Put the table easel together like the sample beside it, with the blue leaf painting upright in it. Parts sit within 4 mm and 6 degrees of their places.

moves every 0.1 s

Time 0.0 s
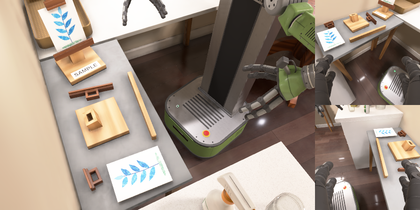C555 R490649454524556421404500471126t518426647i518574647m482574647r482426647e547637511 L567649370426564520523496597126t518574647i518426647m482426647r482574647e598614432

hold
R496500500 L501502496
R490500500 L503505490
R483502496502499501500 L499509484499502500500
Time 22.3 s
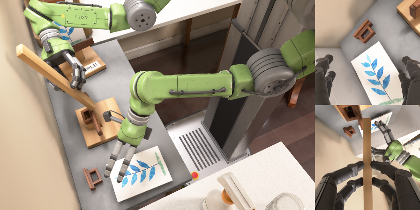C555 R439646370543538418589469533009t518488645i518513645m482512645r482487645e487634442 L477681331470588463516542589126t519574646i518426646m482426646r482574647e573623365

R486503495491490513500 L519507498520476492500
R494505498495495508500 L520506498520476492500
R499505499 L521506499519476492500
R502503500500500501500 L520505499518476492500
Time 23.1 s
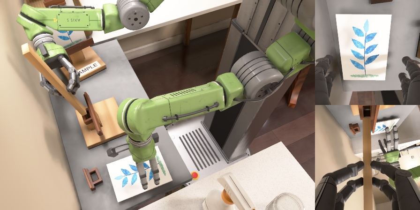C555 R436649369545537419589480541009t518488645i518513645m482512645r482488645e482632440 L491685331500600500463500593126t519574646i518426646m482426646r482574647e563621360

L502500500501498499500e498500499
Le498500499
hold
L501499500
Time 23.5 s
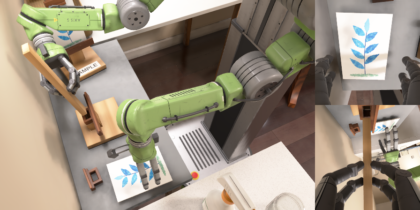C555 R436649369545537419589480541009t518488645i518513645m482512645r482488645e482632440 L491685331500600500462500593126t519574646i518426646m482426646r482574647e563621360

R501499500500499500500 Lt500504498i500495498m500495498r500505497
Lt500514492i500486493m500486493r500514492
Lt500522486i500477487m500477487r500523486
R501499501 Lt500522483i500477484m500477484r500524484
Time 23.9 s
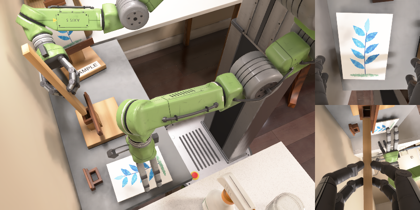C555 R436649369546537420589480541009t518488645i518513645m482512645r482488645e481631440 L491685331500600500463500593126t519591636i518409638m482410638r482590638e563621360

Li500484488m500484488
hold
hold
hold
R502501500 L500501499t500497503i500503502m500503502r500497502
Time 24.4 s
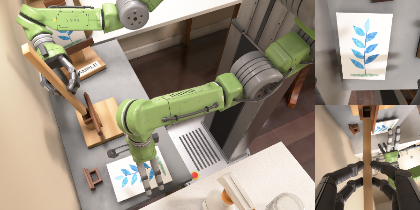C555 R436649369546537420589480541009t518488645i518513645m482512645r482488645e481631440 L491685331500600500463500593126t519600627i518398629m482399629r482602629e563621360

R502503500 L499504498t500491508i500509506m500510506r500490506
R503505501 L497508496t500488510i500513508m500513508r500487508
R503507501 L495511494t500488509i500512507m500513508r500487508
R503509501500499500500 L494513493t500494504i500510506m500510507r500489507
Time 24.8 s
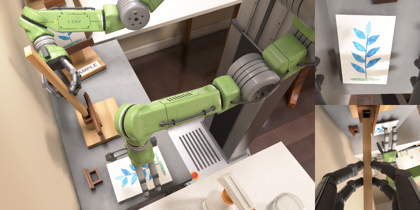C555 R437651369546537419589480541009t518488645i518513645m482512645r482488645e482632440 L489689329500600500463500593126t519589637i518410636m482410637r482590636e561622359

R503509501 L495514493t500496503i500506504m500505504r500495504
R503508501 L497514495500500501500t500497502i500504503m500504503r500496503
R503508501 L499513498t500497502i500503502
R504508502 L500513499i500504502m500506503r500495503
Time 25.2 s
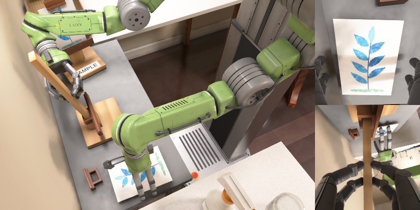C555 R437656370547537420588479542009t518488645i518513645m482512645r482488645e483632440 L487695327500600500463500593126t519584640i518416640m482416641r482584641e558624358

R504509502 L500511500t500492504i500515507m500517507r500484507
R503510502 L501508500t500501500i500501501m500502501r500498501
R503510501 L501505500t500494503i500510504m500509503r500490504
R503512501 L501502500t500503499i500493497m500491496r500508496
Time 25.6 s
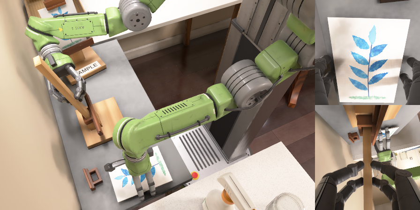C555 R438660370547537420588480542009t518488645i518513645m482512645r482488645e484633441 L487699327500600500463500593126t519581642i518423644m482425645r482576645e558626358

R504514502
R504514502
R504512501
R504510501
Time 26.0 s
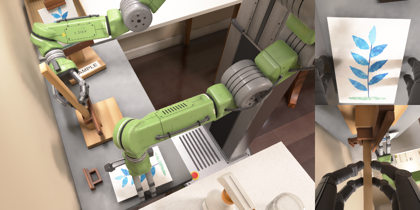C555 R440666371547537420588479542009t518488645i518513645m482512645r482488645e484634441 L487699327500600500463500593126t519583641i518418642m482418642r482582642e558626358

R503507501
R502504501
R501502500
hold
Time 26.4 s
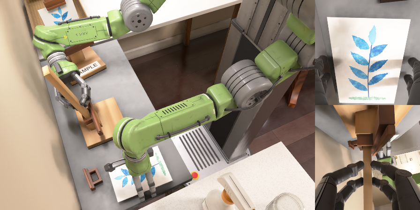C555 R440669371547537420588479542009t518488645i518513645m482512645r482487645e485634441 L487699327500600500463500593126t519583641i518417642m482418642r482582641e558626358

hold
Rt500522488i500466478m500466479r500533480 Lt500495503i500504502m500503502r500499501
R501499501t500508497i500487495m500487495r500512495 Lt500489505i500509505m500508505r500493504
Rt500499500i500500501m500500501r500500501 Lt500486505i500513505m500512505r500489505
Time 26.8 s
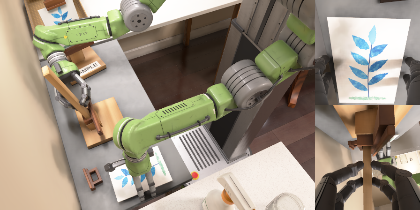C555 R440669371547537420588479542010t518487645i518513645m482513645r482486645e484634441 L487699327500600500463500593126t519576645i518422644m482422644r482579643e558626358

Rt500499500i500501500m500501500r500499500 Li500511503m500512503r500489504
Rt500499500i500501500m500502500r500499500 Lt500495501i500503501m500505501r500491502
R501499501t500499499i500502499m500502499r500499499 Lt500502499i500501500m500501500r500497501
R498497507t500494500i500506500m500506500r500495500 Lt500495502i500524505m500522505r500477505
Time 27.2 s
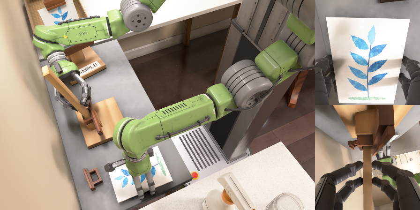C555 R440669372547537420588479542015t518484645i518516645m482516645r482484645e484634441 L487699327500600500463500593126t519571646i518428646m482429646r482570646e558626358

R494493513500500499500t500486500i500514500m500513500r500486500 Lt500478505i500550504m500549504r500452504
R490490517502502498500t500482501i500518501m500518501r500481501 Lt500469505i500558500m500558500r500441500
R488490520506504496500t500481501i500520501m500520501r500480501 Lt500475505i500546502m500546502r500449503
R489491517511508492500t500481501i500519501m500520501r500481501 Lt500480504i500539503m500538503r500455504
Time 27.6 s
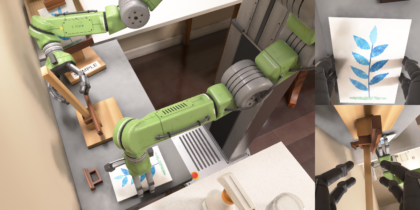C555 R435665379545540420589473537055t518464646i518535646m482535646r482465646e482633444 L487699327500600500463500593121t519571647i518434648m482434648r482570647e558626358

R490492513516512488500t500481500i500519500m500520500r500481500 Lt500483503i500534503m500533503r500460504
R492494511518515486500t500486500i500514500m500515500r500485500 L501497500t500485504i500530504m500530504r500463505
R492494511518517485500i500509500 L501492501t500488503i500527504m500526504r500467505
R492494512518519485500r500496500 L503482503t500490503i500522504m500522504r500470505
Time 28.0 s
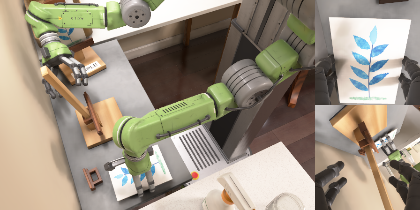C555 R430663384536552423585448506088t518448646i518552647m482552647r482448647e484633446 L487697327500600500463500593122t519571647i518433648m482433648r482570646e558625358

R492494513518519485500 L504473507498500501500t500492502i500520503m500519503r500473505
R493494514517520485500 L501469516495499503500i500519503m500518503r500474505
R493494514516521485500 L495469523491498505500i500518503m500517503r500475505
R493495514515521486500 L487469528487496509500t500493502i500517503r500476505
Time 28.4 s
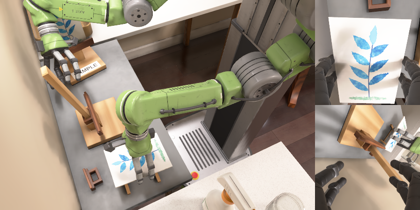C555 R426661390526564428568434467089t518447646i518552647m482552647r482448647e485634447 L486684334494599490460507592122t519571647i518433648m482433648r482570647e564623361

R492494514515522486500 L480469531485495513500m500516504
R493495513515523486500 L477470533484496517500i500516504r500477505
R493495513515523487500 L477471534484497520500t500494502i500516503m500515503
R494495513515523488500 L479472533485497522500m500516503
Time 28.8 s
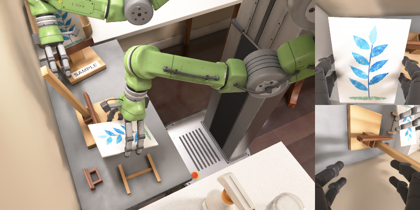C555 R422660396517575436537435434089t518447646i518552647m482552647r482448647e486632447 L475671348470589465452517586123t519571647i518433648m482432648r482570647e570624365

R494494513515524489500 L480474532486498525500t500492502i500518503m500518503r500475505
R495495513515524489500 L480477530488501526500t500491503i500520504m500519504r500472505
R495495513514525489500 L479478528489503527500t500490503m500520504r500471505
R495496512513524490500 L477479526491505528500m500519504r500473505
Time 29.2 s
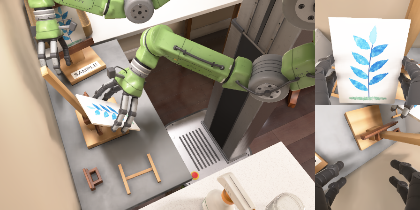C555 R419658402509585449499449414089t518447646i518552647m482552647r482448647e486630446 L465660360440564452447513584122t519571647i518432648m482432648r482570647e575628365

R495496511513522491500e496496496 L474481526492507529500i500521504m500521504r500471505e505507498
R497497508510517494500 L473483525493508528500t500490503i500523504m500523504r500470505
R498497505506511496500 L473484522494509526500t500489503r500469505
R500498502503506498500 L475489515495508521500i500524504
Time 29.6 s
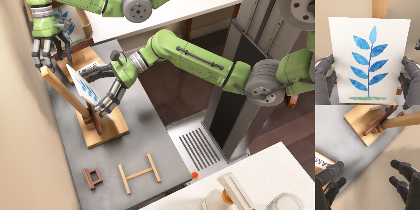C555 R418658406506590458477460411089t518447646i518552647m482552647r482448647e485628445 L454653370417534455453503588122t518571647i518432648m482432648r482570647e575632364

L478496508497506515500
L481502500499504508500
R502499500 L484506494
L489506492
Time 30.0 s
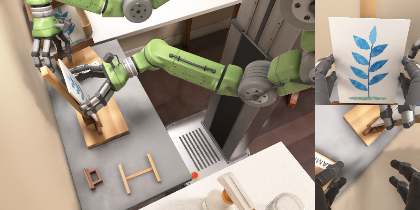C555 R418657406506591459475461411089t518447646i518552647m482552647r482448647e485628445 L444653371411520459458499591122t518571647i518433648m482432648r482570647e571635366

L494504494
L498501497
hold
hold
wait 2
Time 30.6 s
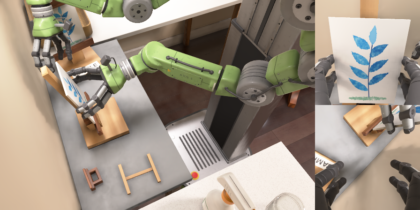C555 R418657406506591459475461411089t518447646i518552647m482552647r482448647e485628445 L443654370411521459458499591122t518571647i518432648m482432648r482570647e570636366

L501501499
L500502499
R501499500 L499504498499500500500
L500506498499500499500
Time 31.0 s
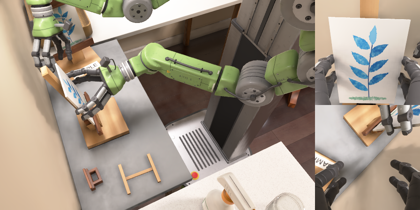C555 R418657406506591459475461411089t518447646i518552647m482552647r482448647e485628445 L442655369411521459458500591122t518571647i518432648m482432648r482570647e569636367

L501507498
L501506499
L502506500
L502505500
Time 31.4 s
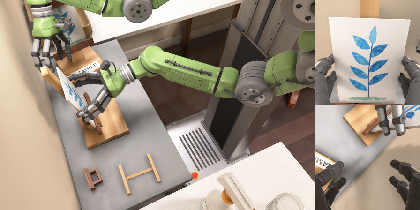C555 R418657406506591459475461411089t518447646i518552647m482552647r482448647e485628445 L442658369411521459458500591122t518571647i518432648m482432648r482570647e569637367

L502504500
hold
hold
L501500500
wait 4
L502500500t500494502i500512503m500511503r500484504
Lt499500500i500500501m500500501r500500501
L502499500t500501500i500499500m500499500r500501500
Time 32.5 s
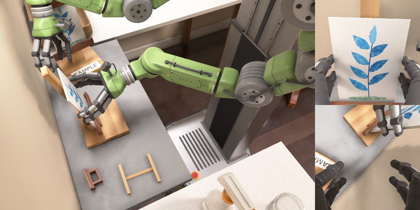C555 R418657406506591459475461411089t518447646i518552647m482552647r482448647e485628445 L442659369411521459458500591126t518572647i518430647m482430647r482572647e569637367

L502499500t500502500i500499500m500499500r500501500
Lt500502500i500499500m500499500r500501500
Lt500503500i500498500m500498500r500502500
Lt500507496i500491496m500491496r500509496
L502499500t500508495i500490495m500490495
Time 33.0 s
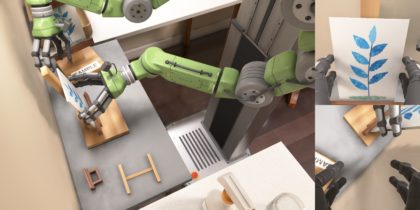C555 R418657406506591459475461411089t518447646i518552647m482552647r482448647e485628445 L442659369411521459458500591126t518576646i518427647m482427647r482575646e569637367

L505498502t500506496r500507496
L509497504i500495497m500495497
L515496506
L520495509
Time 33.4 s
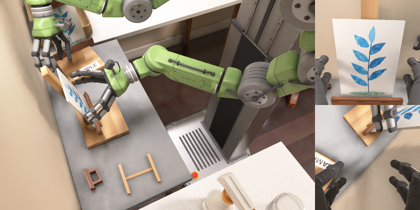C555 R418657406506591458475461411089t518447646i518552647m482552647r482448647e485628445 L445659371411521459458500591126t518582642i518419642m482419642r482581642e572637366

L520495508
L516496506
L509498504
hold
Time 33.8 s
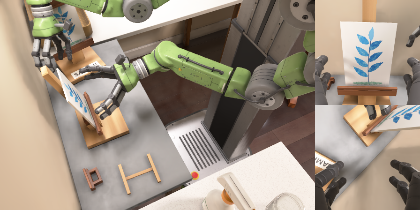C555 R418657406506591459475461411089t518447646i518552647m482552647r482448647e485628445 L452657374411521459458500591126t518582642i518418642m482418642r482582642e576636364

hold
hold
L505501494500498499500t500496503i500501501m500502501r500497502e501493499
L509503488500497498500t500490504i500507504m500507504r500492504e505493498
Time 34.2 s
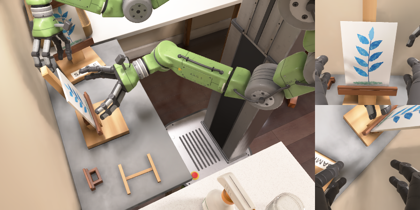C555 R418658406506591459475461411089t518447646i518552647m482552647r482448647e485628445 L452657374411521459458500591126t518582642i518418642m482418642r482582642e576635364

L515505479501495497500t500487504i500511505m500511505r500488504
L520509470501493496500t500490502i500511504m500510504r500488503
L523509464501491494500i500510502m500509502r500490502
L524510462501490492500t500499500i500511500m500511500r500489500
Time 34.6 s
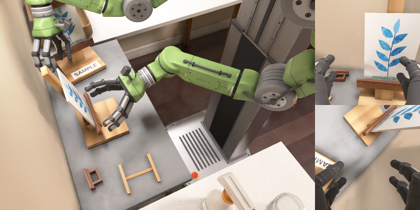C555 R418657406506591458475461411089t518447646i518552647m482552647r482448647e485628445 L460661361418528451449502586122t518568646i518430647m482430647r482568647e582633361

L524509462501491491500t500499500i500512500m500512500r500488500
L524509462501491491500t500496500i500511500m500511500r500489500
L522510461501491489500t500491500i500512500m500512500r500488500
L518511460501492487500t500489500i500512500m500512500r500488500
